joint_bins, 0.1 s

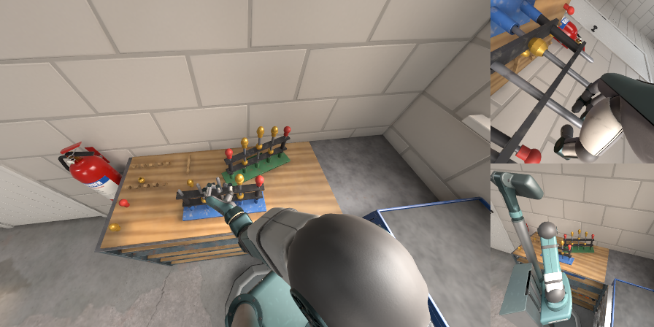R joints -91 26 141 -74 -84, 85 532 223, 59 80 -10, -80 59 5, 14, tips 18 27 107, 17 67 108, 7 43 73. Torso joints 651. Base. Head 53 54. Camera -17 232 763, 35 47 -81, 80 -60 0

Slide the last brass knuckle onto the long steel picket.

128 120 129 135 128 36 128 128 128 128 128 128 128 128 128 128 128 128 128 128 128
